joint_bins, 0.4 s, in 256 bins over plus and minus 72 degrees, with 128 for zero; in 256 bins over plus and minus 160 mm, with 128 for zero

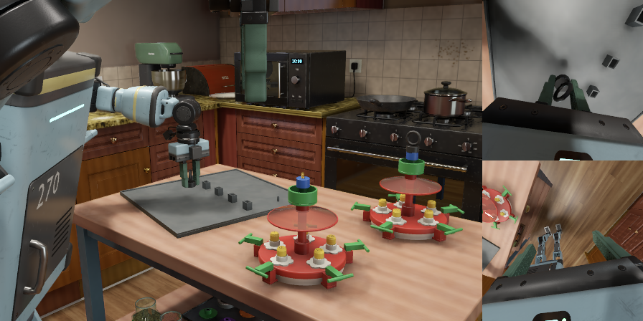R joints 140 45 -89 91 118 -115 52, 423 -266 422, 0 0 -100, 0 -100 0, 110. L joints 112 105 -109 115 83 -81 -43, 272 553 61, 0 0 -100, 80 60 0, 28. Torso joints 490. Base. Camera 399 -795 473, 2 97 -25, 100 -2 -2

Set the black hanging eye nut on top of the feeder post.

128 128 128 128 128 128 128 255 128 108 136 137 133 121 145 0 128 128 128 128
